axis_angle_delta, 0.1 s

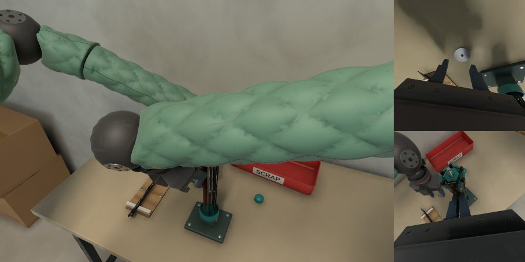R 573 70 954, 61 -22 -76, -34 -94 0, 4. L 691 166 776, -23 13 -96, -47 -88 -1, 50. Camera 295 -123 1322, 65 46 -60, 57 -82 -2

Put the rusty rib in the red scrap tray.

right position: -0.6 0.2 1.6; rotation: -0.33 -0.93 -0.18 1.8; gripper: 0.0
left position: -3.6 2.8 2.7; rotation: -0.03 -0.41 0.91 15.4; gripper: 3.9
